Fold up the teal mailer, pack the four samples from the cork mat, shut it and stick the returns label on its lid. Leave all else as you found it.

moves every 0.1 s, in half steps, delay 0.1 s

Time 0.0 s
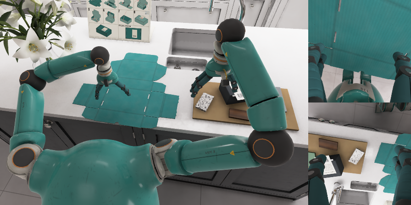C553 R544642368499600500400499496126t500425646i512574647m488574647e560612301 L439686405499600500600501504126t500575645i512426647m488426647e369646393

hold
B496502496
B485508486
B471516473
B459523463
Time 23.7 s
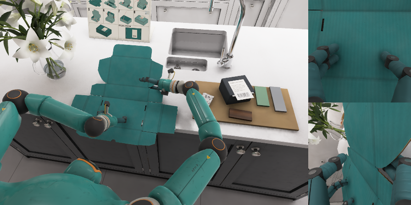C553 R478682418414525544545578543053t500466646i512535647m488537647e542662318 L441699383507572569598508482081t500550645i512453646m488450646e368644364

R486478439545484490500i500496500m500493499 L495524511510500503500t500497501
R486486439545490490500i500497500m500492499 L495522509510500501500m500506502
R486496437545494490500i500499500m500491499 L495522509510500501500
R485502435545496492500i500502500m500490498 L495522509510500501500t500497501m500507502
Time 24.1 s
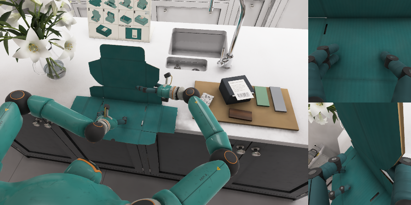C553 R476678404412518543545554571051t500466646i512531646m488538647e549667306 L441700383507566575598509482080t500550646i512453646m488451646e369645364

R487510435547498492500m500489498 L495522509510500501500t500496500e508502499
R489518437547498492500 L495520507508500501500i500502500m500503500e510494501
R488528441545498492500m500491498 L495522507508500501500t500493500i500505500m500505500e510494501
R489534447539500493500m500492499e481574436 L495520507508500501500t500489500i500507500m500507500e510498501
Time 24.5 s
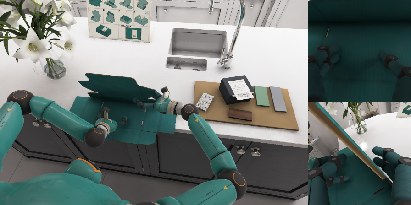C553 R473680389412508546547522586050t500466646i512533646m488533646e551679291 L441700383508559580598510482080t500549645i512454646m488451647e371643364

R494522469524500497500 L495520507504500501500t500490500e506500499
R499508496504500499500 Lt500492500i500501500m500507500
R506488529480500505500m500496499e498488527 Lt500496500i500498500m500506500
R509478555461500507500m500498500e501468554 Lt500499500i500497500m500505500
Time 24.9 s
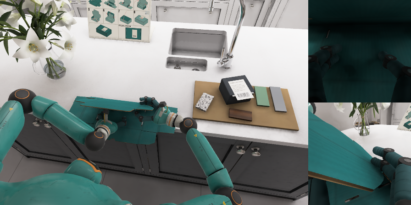C553 R472683384412503547547511588048t500466646i512533646m488528646e549684288 L441700383509556583598511483073t500545645i512459646m488451646e372643364

R511474567453500510500m500501500e503448568 Li500497500m500504500
R513478569451500511500 Lt500500501i500497500m500504501
R515488569451502509500m500503500 Lm500503501
R515500569451504509500
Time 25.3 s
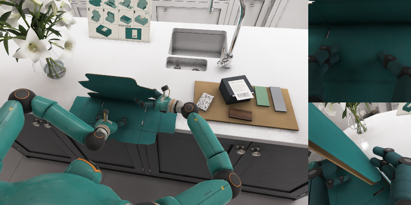C553 R474678398411513544545543578048t500466646i512533646m488529646e548673303 L440700383509556583598510482075t500546645i512456646m488452646e372642364

R514504571451504511500m500503501 Lt500501500
R517508564455506510500m500503501
R527526533478506505500 Lm500502501
R538544499500506500500 Li500499500
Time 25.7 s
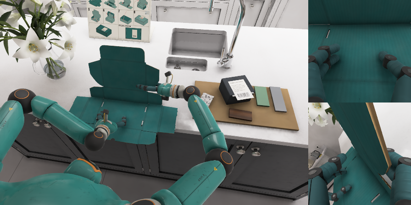C553 R478680412411522541544569558050t500466646i512533646m488532647e543668314 L440700383509556583598510482076t500546645i512455646m488452646e372642364

R544554482510506499500
R544550480514504498500
R537544475512502498500
R530532470510502499500
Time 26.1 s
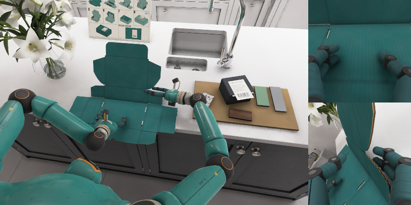C553 R487690408413519545546564561050t500466646i512533646m488533647e545675306 L440700383509556583598511483076t500546645i512455646m488452646e372643364

R515506462506496499500 Li500499500
R498484454502492500500
R478476455499492496500
R462478461497498492500
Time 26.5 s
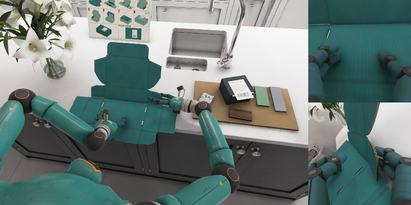C553 R489690398412518544545561565051t500466646i512533646m488535647e550674298 L440700383509556583598511483076t500546645i512454646m488452646e372643364

R448486477496510484500m500497499e532458480
R438494490495520478500
R438500504495524478500m500496499
R443504514495524480500
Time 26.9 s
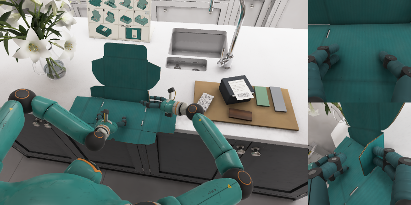C553 R478688393419530551558557558051t500466646i512534646m488533646e556663297 L440700383509556583598511483076t500546645i512454646m488452646e372643364

R458506518496520484500m500499500e502418542
R474506518499512490500m500501501e495438535
R486508514497508492500e492454529
R490508515497510492500e492458527
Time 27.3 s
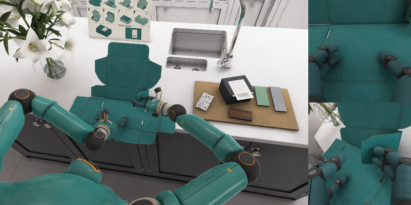C553 R470689396430539560570551550050t500466646i512534646m488532646e555648305 L440700383508556583598511483076t500546645i512454646m488452646e372642364

R488508516499510494500m500501500e490460528
R483506512499506494500e489490520
R483506512497506494500e491532507
R490510515497510494500m500501500e490554503
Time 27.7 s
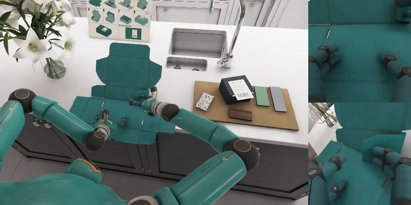C553 R467690398435543563575548545050t500466646i512533646m488533647e553646309 L440700383509556583598511483076t500546645i512454646m488452646e372643364

R493516523499512494500e487552508
R497516523499508494500e487532510
R505506507500500500500
R511496492501492506500
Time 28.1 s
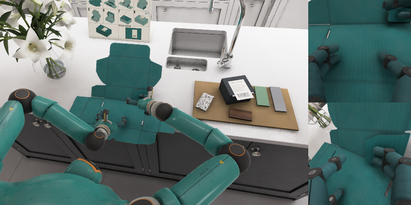C553 R465693401440546566579545541050t500466646i512533646m488533646e552653310 L440700383509556583598511483076t500546645i512454646m488452646e372643364

R512494486501488508500
R517494492501492508500m500502500e511470490
R519496491501492508500e512536470
R524496485499488510500e512580454
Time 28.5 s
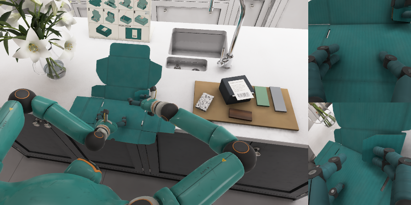C553 R468691398434542563574549546050t500466646i512533646m488533646e554650306 L440700383509556583598511483076t500546645i512454646m488452646e372643364

R530492480502482512500e507582449
R532488480504480516500m500501501e502570455
R538488483504478518500m500500501e495568462
R553498489503474522500m500499500
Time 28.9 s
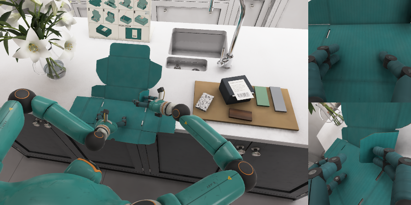C553 R475688394423534554563555555051t500466646i512533646m488535647e555666296 L440700383509556583598511483076t500546645i512454646m488452646e372643364

R556500496505476522500
R532502500504486514500
hold
R499502504
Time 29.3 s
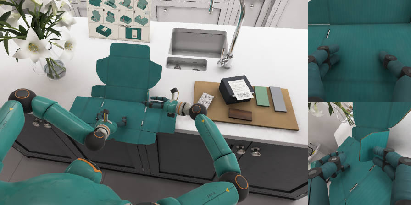C553 R483687393413523544548560564050t500466646i512533646m488533647e552674295 L440700383509556583598511483076t500546645i512454646m488452646e372643364

hold
hold
R523492477495500505500t500505500i500494500m500493500 L497502506e502480502
R542482452489502510500i500490500m500490500 L499486510492500503500e504456501
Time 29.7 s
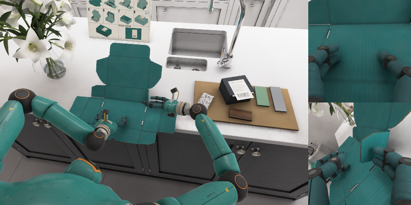C553 R485687391413523544547562563049t500466646i512532646m488533647e553674293 L440700384508557582598511482076t500547645i512454646m488453647e373641365

R530484437483506512500t500505500i500494500m500495500 L508480517484498504500e498456500
R505492429482506515500t500506500i500495500m500495500 L517482520476498503500t500501500i500499500e494466499
R480506428478506517500t500505500i500497500m500497500 L517492522472498502500
R464512430478506519500t500504499 L518496526470498502500
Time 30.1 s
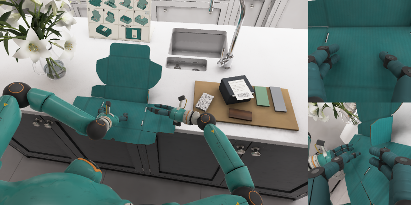C553 R487685376413520545543575551034t500473646i512525646m488525647e560670278 L443697388506569573598510483077t500547645i512454646m488453647e372633365

R459512433478506519500t500512497i500490498m500490498 L520498526470498504500
R458514431476506519500t500504499i500498500m500497500 L522498525470498504500
R456514429476506519500t500510497i500493498m500493498 L521500523470498504500
R456516429478506519500t500495502i500504501m500504501 L519502522472498502500
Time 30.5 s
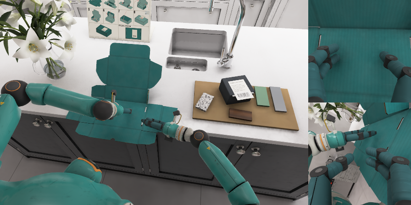C553 R478687361413515546534588535021t500481644i512520646m488519646e561670266 L447696393503583555598509482077t500548645i512453646m488453647e373632364

R458514431478506519500e502500451 L515506520478498501500
R458514431478506519500e500498454 L510512517482498502500
R458516431476506519500 L507514509488500502500
R461522435476506519500t500499500 L504514503
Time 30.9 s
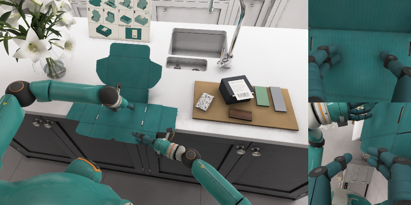C553 R469689345413511549522596517029t500476646i512523646m488523647e561670256 L450698396501590543598507483077t500548645i512453646m488453647e376633364

R474542455478504519500 L500518500
R489558481480504517500 L500518500
R497568496482504515500 L500516500
R501564504484504514500 L500522500
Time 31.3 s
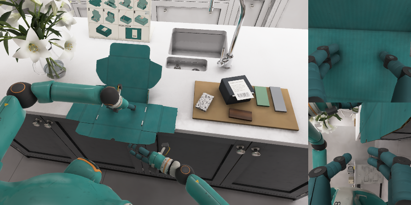C553 R466700339414508551510600501030t500476646i512523646m488523647e557679249 L450700396502590544598507482077t500547645i512453646m488453647e377634364

R505540526489504510500 L498522500
R511514549 Lt500502500m500501500
R512502561
R512494557
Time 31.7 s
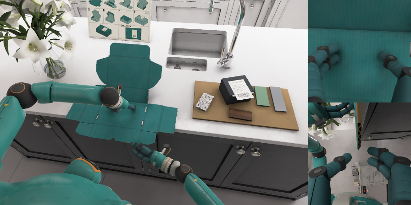C553 R467706347415506552505600497030t500476646i512523646m488523647e554684255 L450700396502590544598506482077t500547645i512453646m488452646e376634364

R507472535497496496500 Lt500503501m500502501
R502448516497490494500
R500438512492488487500
R497436521489486479500
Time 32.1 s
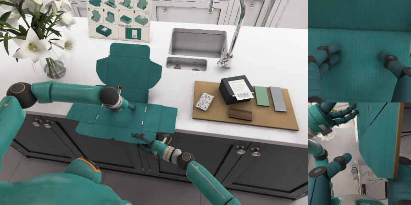C553 R468697352412513546511599494034t500476646i512529647m488524647e560674265 L450700396502590544598506482077t500547645i512453646m488452646e376634364

R496442533486488474500i500494499 L498522500t500504501m500503502
R497452541486494468500t500501500i500493499e519378584
R498462549485498466500t500504499i500493498m500496499e508390576
R501472552488502467500t500516495i500483496m500488497e495408571 Lt500504500
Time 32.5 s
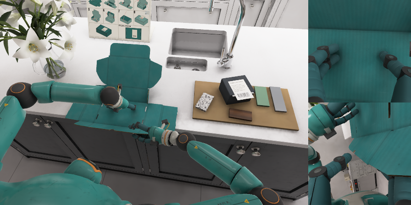C553 R468689358415537538533593483036t500477646i512536648m488523647e565649282 L450700396502590544598506483077t500547646i512453646m488453647e377634364

R503480554488504467500t500523490i500474493m500482494e487424566 Lt500504500
R508492557487506465500t500524488i500470491m500481492e481444565
R512504563488508467500t500523487i500468490m500479491e478460563
R510510547491508479500t500516493m500485494
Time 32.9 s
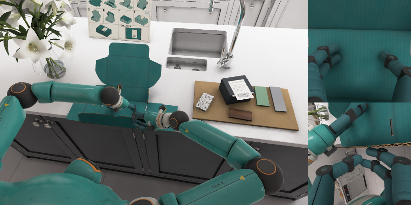C553 R469687369428560535553580472000t500501635i512511641m488505640e561636295 L450700397501590544598507483078t500549646i512453646m488454647e377634364

R505506522t500509497i500489497m500489496
R498498482508496511500t500502501i500496500m500494499
R491494447518490530500t500491505i500503503m500503502 Lt500502500m500500501
R494502440519492538500t500475509i500515506m500517505
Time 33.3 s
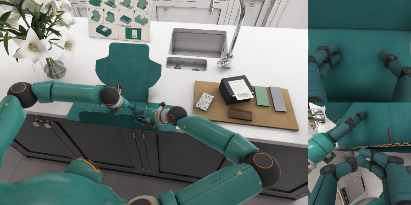C553 R468687366423553537547585477000t500501637i512507642m488505642e562638291 L450700397501590544598507483078t500549646i512453646m488454647e377634364

R498512452519496538500t500474508i500516505m500519505e514576427
R499520460519498536500i500515504e507590430 Lt500502500
R515524464513498522500t500501501i500498501m500498501e503566435
R553532471497498494500t500504500i500496500m500494499e510486454 Lm500500501
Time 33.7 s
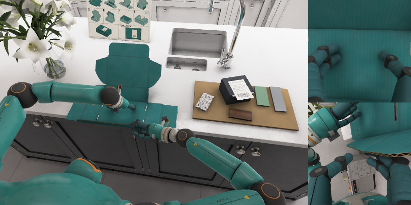C553 R469690356413530540527595487027t500478645i512522647m488522647e565654276 L450700397501590544598507483078t500549646i512453646m488454647e377634364

R579526485486498472500t500504500m500493499e511428478 Lm500499500
R578520508484494470500t500504501i500495500m500494500e504436503 Lt500501500
R557508535489490479500i500495500
R530500560494488489500t500501499i500495500m500495500
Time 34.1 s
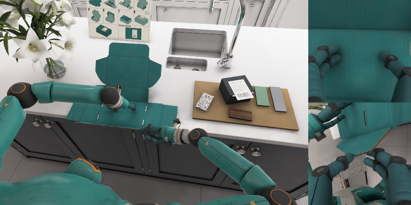C553 R484693357419548533544588482020t500477648i512515647m488513647e566642276 L450700397502590544598506483078t500549645i512453646m488454646e377634364

R504502574497486494500t500504498i500495500m500494500 Lm500499501
R480506575498484498500i500495500m500494500
R454504563498482500500t500504499i500494500m500495500 Lt500501500
R435504541498482498500i500494500m500495500
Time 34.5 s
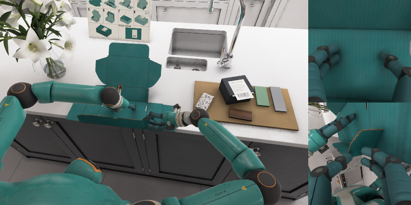C553 R481692370416549522547587488013t500478646i512509647m488507647e561650291 L450700397502590544598507483077t500547645i512453646m488451646e377634364

R424506518500484498500t500504499i500497499m500497499
R419510497500490498500t500506498i500497498m500496498
R444510485t500509498i500496498m500495498 Lt500503500m500502501
R500502498500502500500t500507498
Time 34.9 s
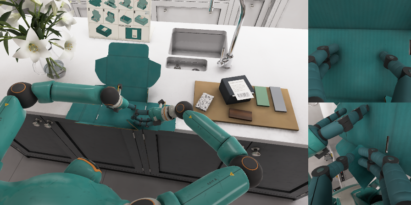C553 R467693371415550515549587491003t500484644i512505645m488503645e557653300 L450700397502590544598507483078t500547645i512453646m488452646e377634364

R551496507500506500500i500497499m500497499 Lm500502501
R585498499500514500500t500505499i500496499m500497499 Lt500503501
R581500489500518500500t500504499i500496499m500497499 Lm500502501
R545500490t500505499i500496499m500496499
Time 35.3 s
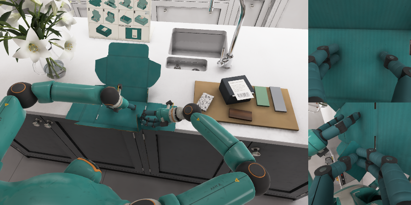C553 R481693370416550523548587487000t500489643i512501644m488500644e562650291 L450700397502590544598507483078t500547645i512453646m488452646e377634364

Rt500497502i500503502m500504502 Lm500503501
Rt500500502
Rt500501502 Lt500504500
Rt500503501 Lm500503501
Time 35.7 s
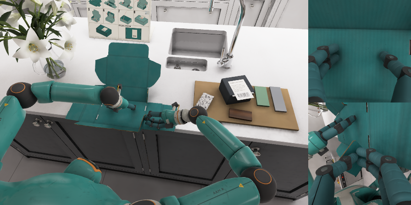C553 R482693370417550524548587486000t500489645i512503646m488503646e562650290 L450700397502590544598506483078t500548646i512453646m488452647e376634364

Rt500504501
R501502504t500505500 Lm500504501
Rt500513494i500490496m500491496e501494504
Rt500524485i500481490m500481490
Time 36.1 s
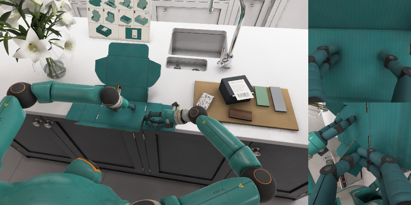C553 R482693370417550524548587486000t500494646i512503646m488503646e562649290 L450700397502590544598507483078t500548646i512453646m488452647e377634364

Rt500524484i500480489m500480489
Rt500519487i500485491m500485491
Rt500515491i500489494m500489494
R504500501t500511493i500492495m500492495 Lm500504501
R534490501502498498500t500505496i500497498m500497498
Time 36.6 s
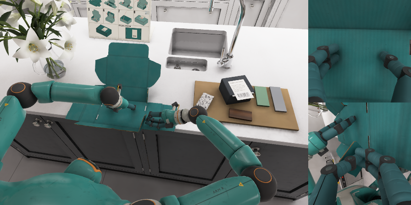C553 R482693370417550524548587486000t500497643i512500645m488500645e562649290 L450700397502590544598507483078t500548646i512453646m488452647e376634364

R575478500505494493500t500492500i500511501m500511501
R595478485512488486500t500480502i500522502m500522502
R594488467519482479500t500479502i500523502m500523502 Lm500504501
R589512458516486484500t500484502
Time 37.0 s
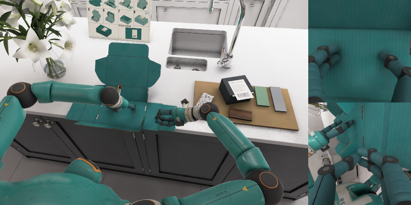C553 R498689368419554523555583496010t500486644i512512646m488512646e565643283 L450700397502590544598507483078t500548645i512453646m488453647e376634364

R581536457507492493500i500508500m500508500
R560562466t500498500i500502500m500502500
R534580479e501524490
R493564495t500501500
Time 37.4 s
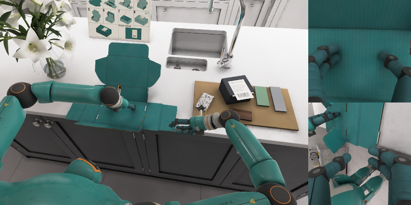C553 R514698360421557522559580504032t500475645i512524647m488524647e566644276 L450700397502590544598507483078t500548645i512453646m488453647e376634364

R457526508i500499500m500499500 Lm500505501
R447488511500500498500
R459466510
R478452515
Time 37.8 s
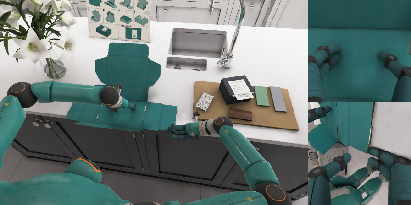C553 R506702360421558521560580504031t500476645i512523647m488523647e566645278 L450700397501590544598507483078t500548645i512453646m488453647e377634364

R491446525
R495448537
R494454547
R489458552500500502500 Lm500505500
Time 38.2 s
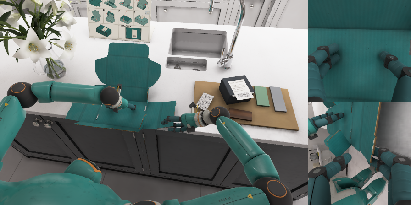C553 R503690366421558521560580504031t500476645i512524647m488523647e565643284 L450700397501590544598507483078t500548645i512453646m488453647e377634364

R483458551
R478460549501500504500i500497499
R476460548501500506500
R467462541501500506500
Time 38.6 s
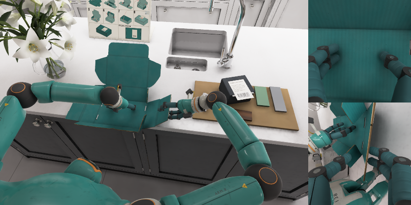C553 R499681377420556521558581504031t500476645i512524647m488523647e561644293 L450700397502590544598506483078t500548645i512453646m488453646e376634364

R456464534501500504500 Lm500505501
R451466529501500504500e484492534
R451470525501500506500t500497501i500501500m500503500e486492530
R487494512t500493500i500506500m500507500
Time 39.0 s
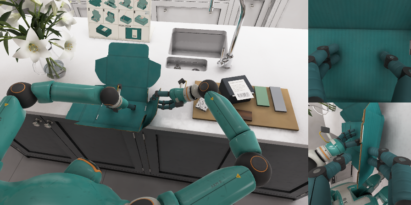C553 R489673384418553521555583504031t500476645i512523646m488523647e558643301 L450700397502590544598507483078t500548645i512453646m488453646e376634364

R534528497t500497500i500503500m500503500
R559542492496502503500t500491500i500512500m500510500 Lm500505501
R562548494491506505500t500492500i500512500
R554552499477512511500t500493500i500513499
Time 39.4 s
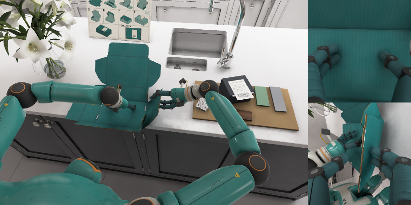C553 R496678383417552521554584502044t500469645i512531646m488530647e559646298 L450700397502590544598507483078t500548645i512453646m488453646e376634364

R545554506466520515500t500498500i500505500m500502500 Lt500500501i500502500m500506500
R530538510466520515500t500496500i500502500m500504500 L499506496t500494500i500506500m500507500
R513518510471516510500 L499488494496498501500t500483499i500514500m500514500
R506504511477514507500t500495500i500502500m500506500 L495468491497486494500t500469494i500523497m500523497
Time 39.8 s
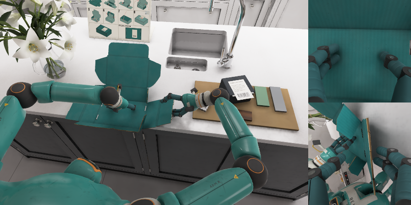C553 R504687385415549521544587476057t500463645i512539646m488535647e558650299 L450700396502590543598506483073t500546646i512456646m488456646e376634365

R503502510479512507500t500497500i500501500m500503500 L490452485498472488500t500464490i500528494m500528494
R505506509479512507500t500495500i500504500m500505500 L483458476496460482500t500507501i500495501m500495501
R505506509479512507500t500497500i500502500m500503500 L480466472495450476500t500512504i500494502m500494502
R503506510477512507500t500494500i500505500m500506500 L480470472495444474500t500523505i500484503m500484503
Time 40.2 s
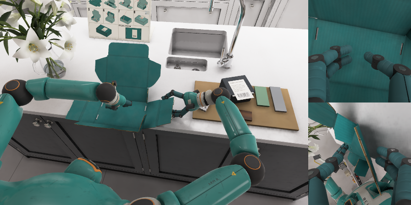C553 R506687387415548521536583458065t500458645i512541646m488540647e557650301 L447690392502591542600495506032t500523642i512474645m488473645e372630364

R503506510477512507500t500498500i500502500m500503500 L480468470495442474500t500505502i500498501m500498501
R506506511477514507500t500495500i500506500m500506500 L480468470493444477500t500504500i500496500m500497500
R505508509477514507500t500498500i500503500m500502500 L480470468493444477500t500499500i500500501m500500501
R505508509477514507500t500494500i500506500m500506500 L479478461495444474500i500500499m500501500
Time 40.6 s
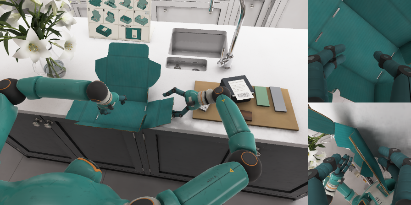C553 R506688389414547521527576441074t500454645i512545646m488545647e556650303 L443683385502592539585478547054t500536646i512465647m488465647e367629364

R505508509475516507500t500498500i500502500m500502500 L477486449495444474500t500497500i500503500m500503500e478498499
R507510509474518505500t500494500i500506500m500506500 L475494435493444475500t500496499
R507510509474520505500t500498500i500502500m500502500 L473500423493444477500t500499500i500501500
R510510511473522508500t500494500i500506500m500506500 L473506419493444477500t500496500i500503500m500504500
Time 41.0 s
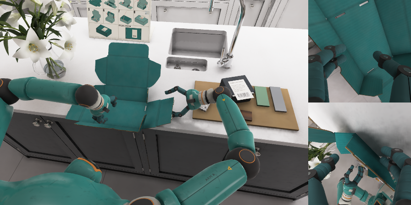C553 R508689391415547523515564425083t500449646i512550646m488549647e555649304 L438680373504593538552466578049t500533645i512467646m488467647e363630364

R512510511471524508500t500499500i500501500m500501500 L473508421495446476500t500489498i500509498m500509498e492508501
R512512511469526506500t500493500i500507500m500507500 L481520448496458482500t500499500i500501500m500501500e494506501
R511512509469526506500t500499500i500501500m500501500 L492534483497474490500t500501500i500501500m500499500e494516501
R512514511467528507500t500493500i500507500m500507500 L499540508497488494500t500504501i500498501m500497501
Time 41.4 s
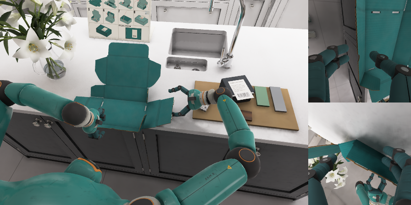C553 R510691394417549528497546411092t500445646i512554647m488554647e556648304 L433683359505593537517462591039t500528644i512472646m488472646e361632364

R512514511467528507500t500499500i500501500m500501500 L503540520
R512512511469528506500t500493500i500507500m500507500 L503538524
R512512511469528506500e501482504 L505538524t500498500i500502500m500503500
R509508507478518503500e501486504 L504526516t500496500i500505500m500505500
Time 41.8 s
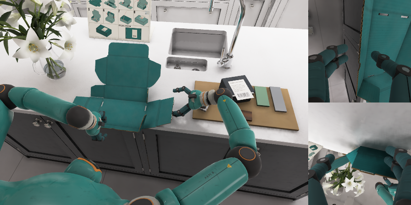C553 R513694396421552533475522406101t500440646i512559647m488559647e556646305 L434691363506593537514463592044t500531645i512470646m488470647e360638364

Re500496502 L501510506t500496500m500505500
R500502500 Lt500496500i500505500m500505500
R500500498500500500500 Lt500496500i500505500m500505500
Lt500496500i500505500m500505500
